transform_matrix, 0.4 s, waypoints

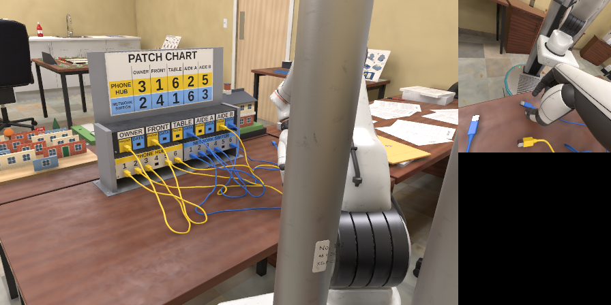R 484 -171 46, -6 -19 -98, -95 31 0, 22, tips 21 36 176, 22 97 178, 9 62 105, -14 57 94, -30 56 85. Base. Camera -304 305 508, 90 -26 -36, -27 -96 2
matrix: -0.299 -0.952 -0.064 0.484 -0.933 0.306 -0.188 -0.171 0.198 0.004 -0.980 0.046; gripper: 0.022; thumb: 0.021 0.036 0.176; index: 0.022 0.097 0.178; middle: 0.009 0.062 0.105; ring: -0.014 0.057 0.094; little: -0.030 0.056 0.085
base: 0.000 0.000 0.000

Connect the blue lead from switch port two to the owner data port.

matrix: -0.289 -0.955 -0.061 0.485 -0.937 0.295 -0.187 -0.170 0.197 0.003 -0.980 0.045; gripper: 0.018; thumb: 0.021 0.040 0.176; index: 0.022 0.092 0.177; middle: 0.008 0.062 0.105; ring: -0.014 0.058 0.094
